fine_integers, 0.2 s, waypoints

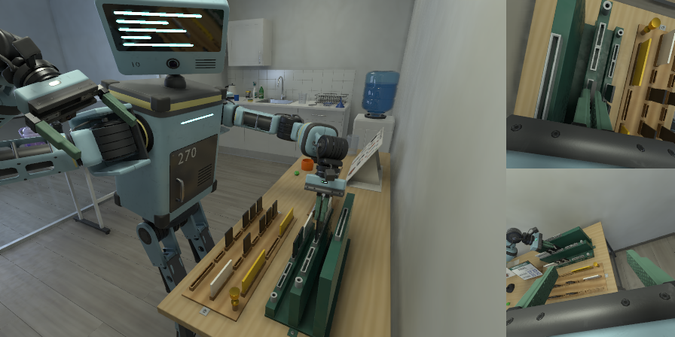R 222 -402 519, 74 18 -64, 1 -97 -26, 110. L 549 -16 208, 0 -35 -94, -100 0 0, 5. Base. Camera 660 -675 632, -42 82 -38, 89 45 -1
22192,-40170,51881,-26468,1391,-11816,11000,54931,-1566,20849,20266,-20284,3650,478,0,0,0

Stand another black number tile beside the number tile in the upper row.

22179,-40180,51902,-26469,1392,-11815,11000,54854,-1629,20349,20271,-20279,3636,0,-12,10,1
